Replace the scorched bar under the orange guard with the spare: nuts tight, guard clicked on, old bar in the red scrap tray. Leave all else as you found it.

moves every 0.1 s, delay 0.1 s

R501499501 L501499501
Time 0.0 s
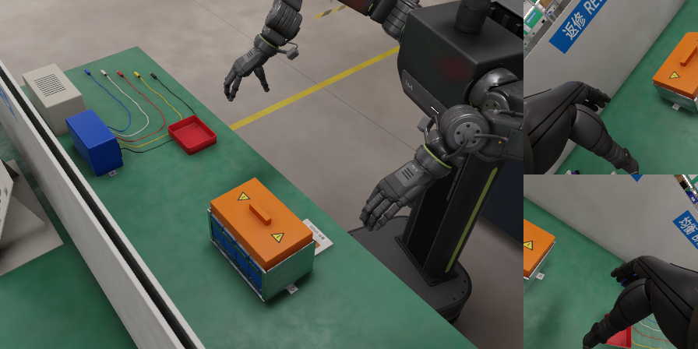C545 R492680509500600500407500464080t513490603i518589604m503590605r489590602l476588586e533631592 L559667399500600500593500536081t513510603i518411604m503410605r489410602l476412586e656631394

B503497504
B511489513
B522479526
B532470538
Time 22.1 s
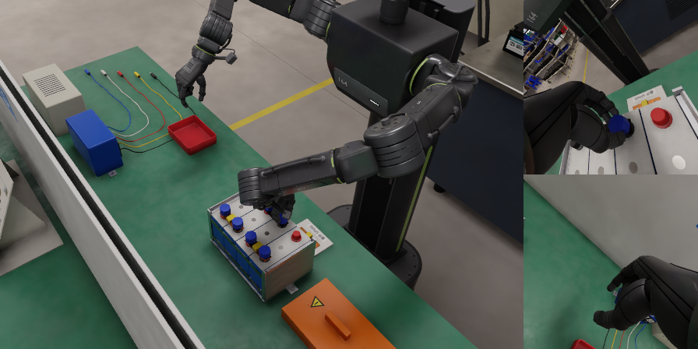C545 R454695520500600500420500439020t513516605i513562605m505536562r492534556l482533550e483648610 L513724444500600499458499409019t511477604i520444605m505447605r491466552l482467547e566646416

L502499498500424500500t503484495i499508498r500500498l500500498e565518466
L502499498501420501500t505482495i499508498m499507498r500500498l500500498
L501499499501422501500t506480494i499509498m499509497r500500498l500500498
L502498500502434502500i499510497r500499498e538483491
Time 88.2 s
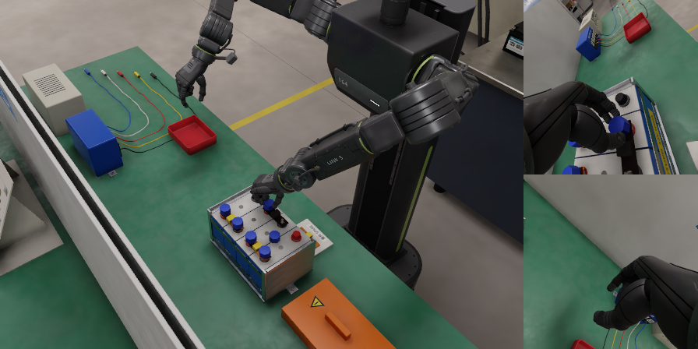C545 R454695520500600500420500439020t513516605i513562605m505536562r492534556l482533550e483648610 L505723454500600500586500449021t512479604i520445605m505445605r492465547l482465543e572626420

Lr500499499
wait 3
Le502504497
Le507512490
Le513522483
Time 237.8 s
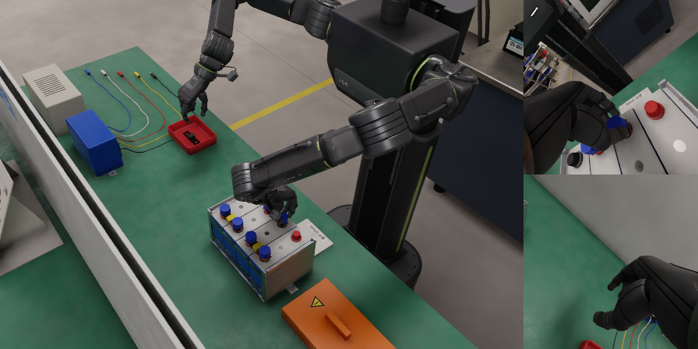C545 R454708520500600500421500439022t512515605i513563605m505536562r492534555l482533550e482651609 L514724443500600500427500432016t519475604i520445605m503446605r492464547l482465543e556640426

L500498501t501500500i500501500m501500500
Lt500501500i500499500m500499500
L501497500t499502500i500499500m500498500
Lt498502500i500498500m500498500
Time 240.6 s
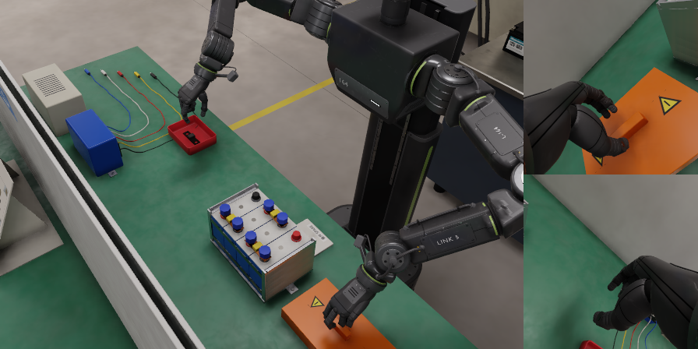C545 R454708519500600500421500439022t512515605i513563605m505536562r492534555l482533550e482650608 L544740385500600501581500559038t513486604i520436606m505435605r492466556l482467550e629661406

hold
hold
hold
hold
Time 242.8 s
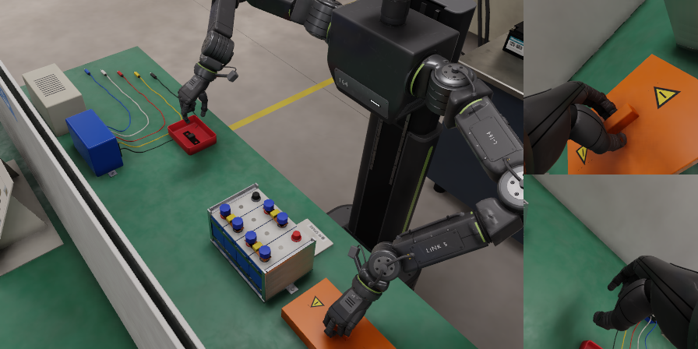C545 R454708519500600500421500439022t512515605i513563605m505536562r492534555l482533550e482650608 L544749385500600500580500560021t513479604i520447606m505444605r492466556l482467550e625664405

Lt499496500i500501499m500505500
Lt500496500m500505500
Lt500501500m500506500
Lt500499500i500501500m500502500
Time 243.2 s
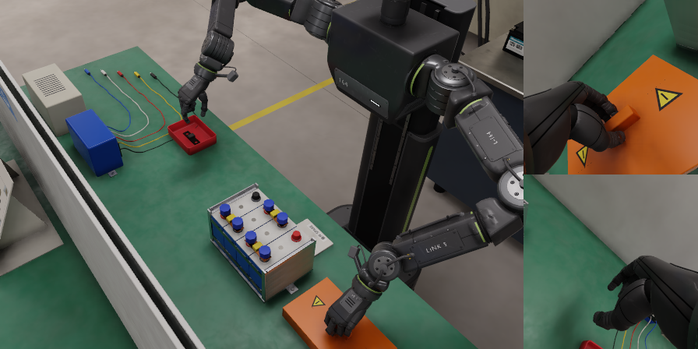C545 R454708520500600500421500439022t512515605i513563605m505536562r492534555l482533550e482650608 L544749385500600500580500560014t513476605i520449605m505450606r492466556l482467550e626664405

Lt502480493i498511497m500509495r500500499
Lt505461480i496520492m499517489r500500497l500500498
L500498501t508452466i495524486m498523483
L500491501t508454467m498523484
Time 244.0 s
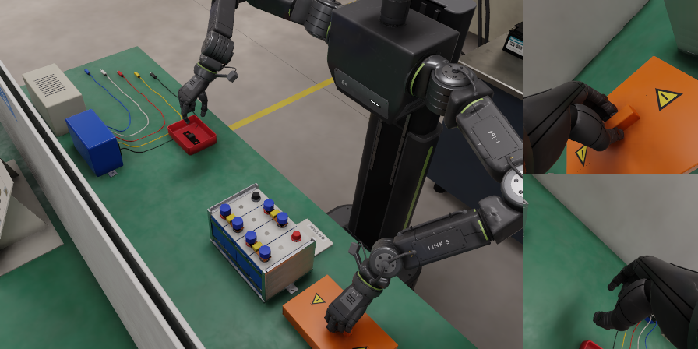C545 R454708519500600500421500439022t512515605i513563605m505536562r492534555l482533550e482650608 L543743385500600500580500560009t513473604i520452605m505452605r492466551l483467546e629661406

L499436503r500500498l500500498e516482503
L497433506e513483505
L494432510e509485504
L488435517r500499498l500499499
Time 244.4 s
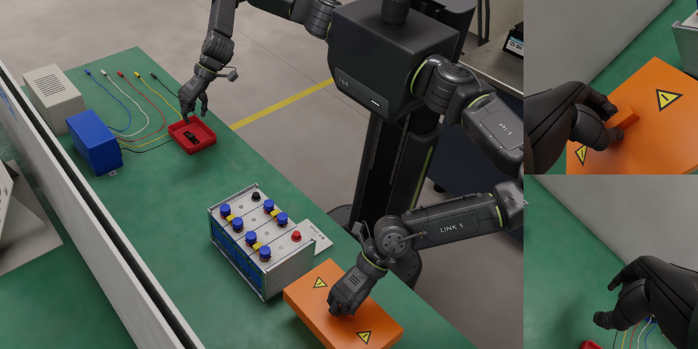C545 R454708519500600500421500439022t512515605i513563605m505536562r492534555l482533550e482650608 L543723386500600500580500560009t512473604i520452605m505451605r492466549l482467544e634656407

L482442525
L473458536
L466475545
L461488551i494526485r499499499l500499499e454485490
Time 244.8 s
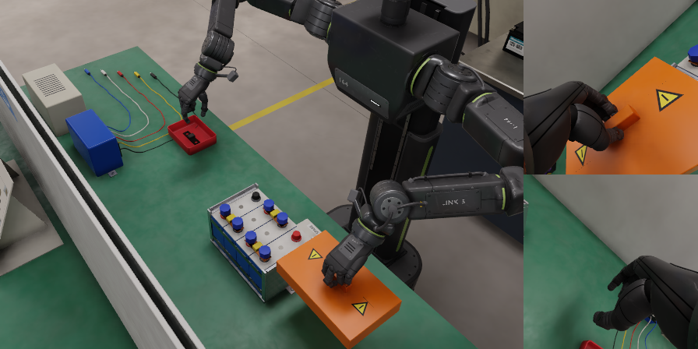C545 R455708519500600500421500439022t512515605i513563605m505536562r492534555l482533550e482650608 L537707393500600500580500560009t512473604i520452605m505451605r492465548l482466544e629652406

L459494554
L458496555
L459497555
L459497556
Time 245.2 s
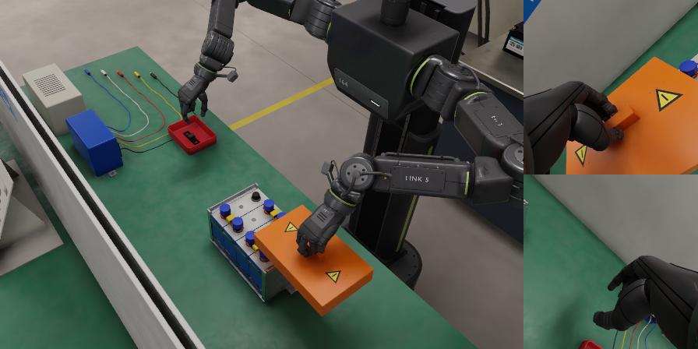C545 R454708519500600500421500439022t512515605i513563605m505536562r492534555l482533550e482650608 L524705410501600500580500560009t512473604i520452605m505451605r491464547l482465543e612648404

L459497555e435491504
L459497555e435490508
L460498553e436486513
L464500548e442484516
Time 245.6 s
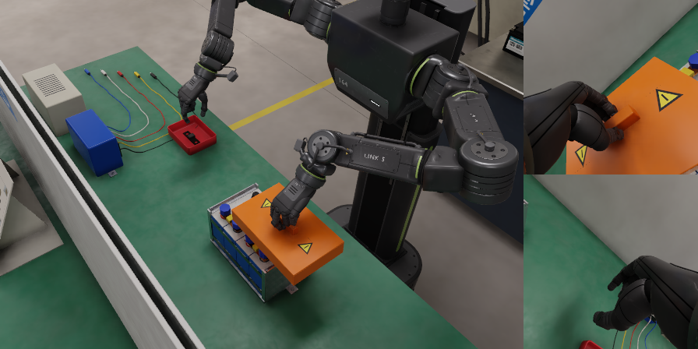C545 R454708520500600500421500439022t512515605i513563605m505536562r492534555l482533550e482650608 L510704427501600500580500560009t512473604i520452605m505451605r491464547l482465543e592645406

L470503541e448483519
L479509529e461485517
L487513519e473492512
L494511510
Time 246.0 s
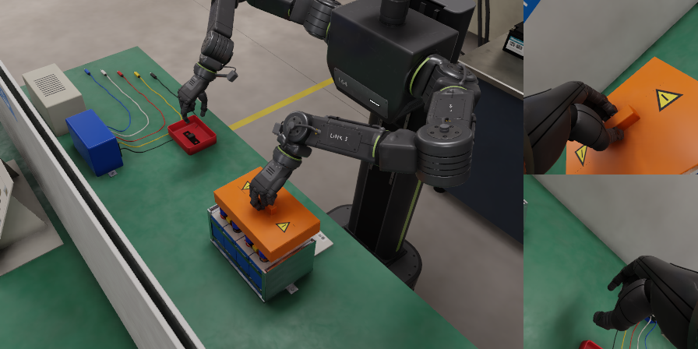C545 R454708520500600500421500439022t512515605i513563605m505536562r492534555l482533550e482650608 L501706440501600500580500560009t512473604i520452605m505451605r491464547l482465543e578640411

hold
L501502501
hold
hold
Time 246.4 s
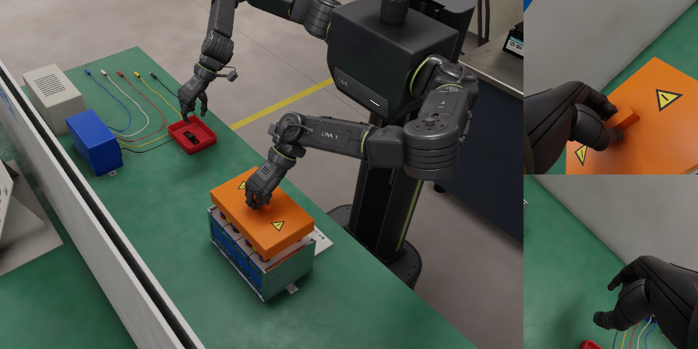C545 R454708520500600500421500439022t512515605i513563605m505536562r492534555l482533550e482650608 L500709441500600500580500560009t512473604i520452605m505451605r491464547l482465543e576640412

L501499500501499500500
hold
hold
hold
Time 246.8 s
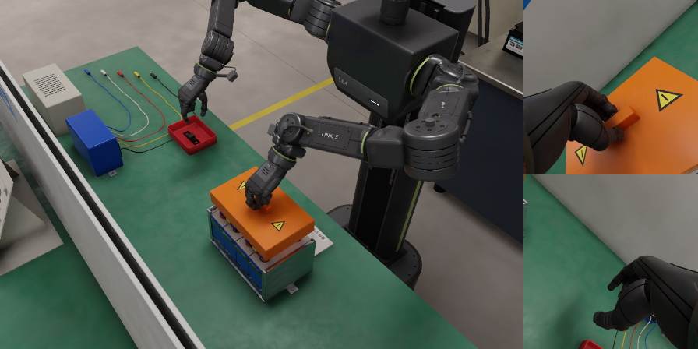C545 R454708520500600500421500439022t512515605i513563605m505536562r492534555l482533550e482650609 L500709441501600501579499561009t512473604i520452605m505451605r491464547l482465543e576640412

L502500500500499503500
L502503500500499505500
L502508500
L502512499
L502514499
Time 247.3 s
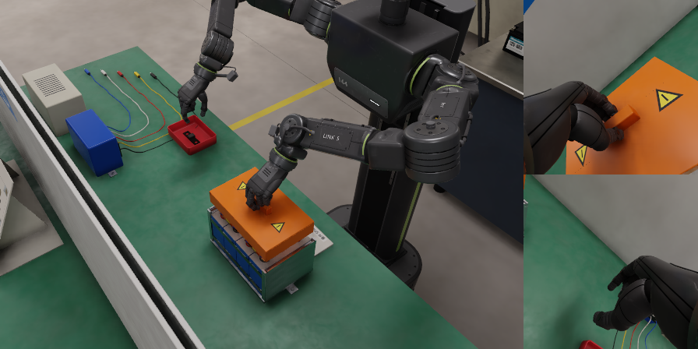C545 R454708520500600500421500439022t512515605i513563605m505536562r492534555l482533550e482650609 L500710441497600501579502562009t512473604i520452605m505451605r491464547l482465543e577642411

L502516500
L501515500
L501513500
L501511500
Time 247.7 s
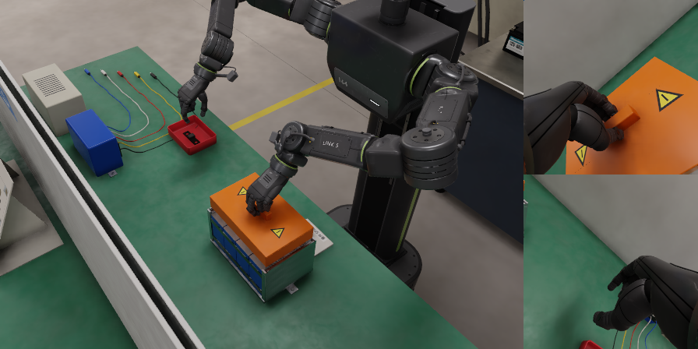C545 R454708520500600500421500439022t512515605i513563605m505536562r492534555l482533550e482650608 L500715441496600501579502562009t512473604i520452605m505451605r491464547l482465543e576646411

L502509500e497503501
L502509500
L501509500
L501509500
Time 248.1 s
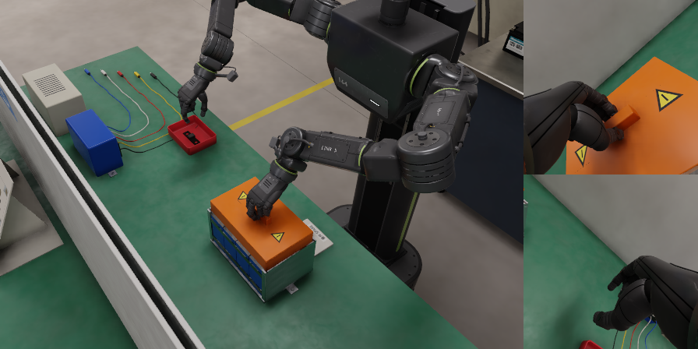C545 R454708520500600500421500439022t512515605i513563605m505536562r492534555l482533550e482650608 L500719441496600501579503562009t512473604i520452605m505452605r491464547l482465543e575647411

L501511500
L501512500
L501514500
hold
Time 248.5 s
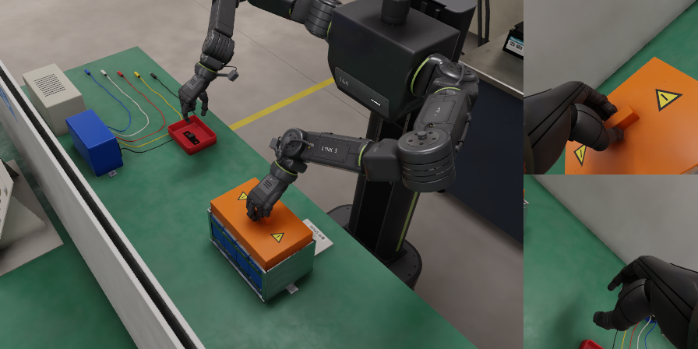C545 R455707520500600500421500439022t512515605i513563605m505536562r492534555l482533550e482650608 L500719441496600501579503562009t512473604i520452605m505451605r491464547l482465543e575647411

hold
L502509500
L502505500
L502501500
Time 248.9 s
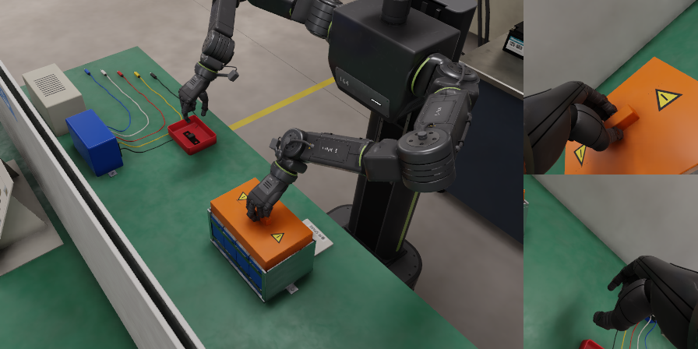C545 R455708520500600500421500439022t512515605i513563605m505536562r492534555l482533550e482650608 L500719441496600501579503562009t512473604i520452605m505451605r491464547l482465543e575647411

L502498500
L502497500
L501496500
hold
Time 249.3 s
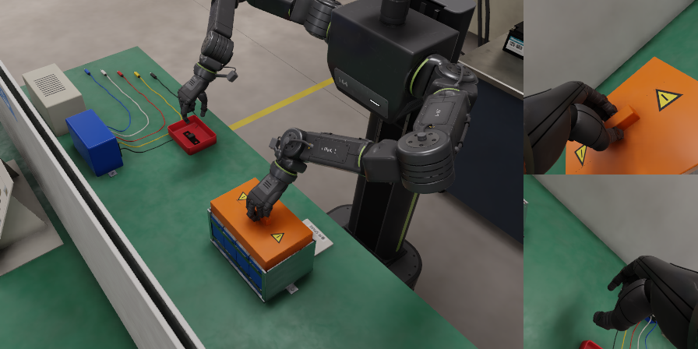C545 R454708520500600500421500439022t512515605i513563605m505536562r492534555l482533550e482650608 L500719441496600501579502562009t512473604i520452605m505451605r491464547l482465543e576647411

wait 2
L501498500t506460477i496520490m499519489
Lt501485496i499507498m500507497
L501499500t500501500i500499500m501500500
Lt500501500i500499500m500499500
Lt500501499i500498499m500498499
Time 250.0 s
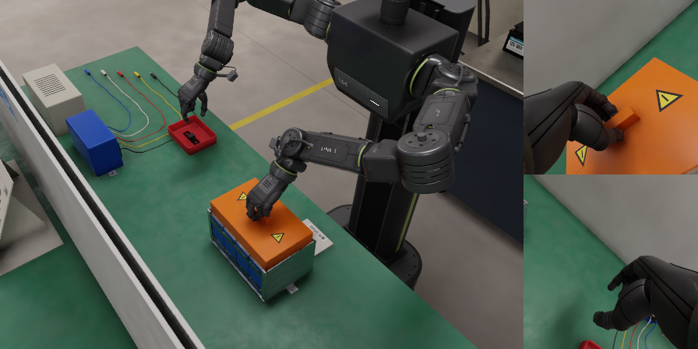C545 R454708520500600500421500439022t512515605i513563605m505536562r492534555l482533550e482650609 L500718441496600501579502562013t512476605i520450606m506450606r491464547l482465543e576647411

L502498501t500501499i500498499m499498499
L502491501499500498500t500504499i500494499m500495499r500501501l500501501
L502482499499500497500t500508500i500490500m500490500r500501504e499485503
L507473494499500497500t500512501i500485501m500486501r500501503l500502504
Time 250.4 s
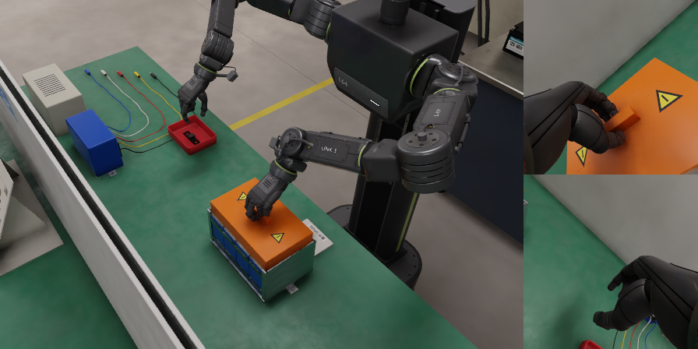C545 R454708520500600500421500439022t512515605i513563605m505536562r492534555l482533550e482650608 L500717441497600500579502562020t512478604i520446605m505446605r491465548l482465543e575646411

L514467487t501515501i500483501m500483501r500501506l500501503
L526467477t501516500i500482500m500482500
L536470468t500514500i500486500m500485500l501500504
L543475461t500509500r500500502e562490486
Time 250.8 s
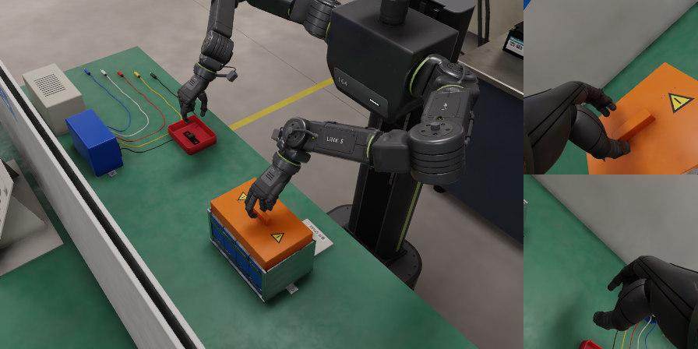C545 R454708520500600500421500439022t512515605i513563605m505536562r492534555l482533550e482650608 L504708437499600500579501562057t513495605i520425606m505426606r491466554l481467546e585640408

L546478458500501499500l501501502
L546480458l500500501
L545481459
L542483462
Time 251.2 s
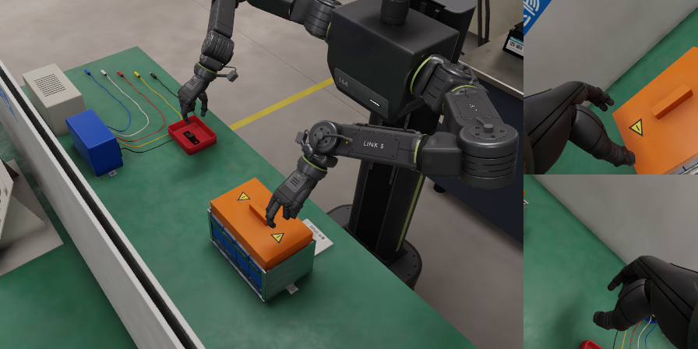C545 R454708520500600500421500439022t512515605i513563605m505536562r492534555l482533550e482650608 L518701423499600500579501561070t513502605i520420606m505420606r491466555l482467550e606639405

L539485465
L533488471
L526490477
L517493485
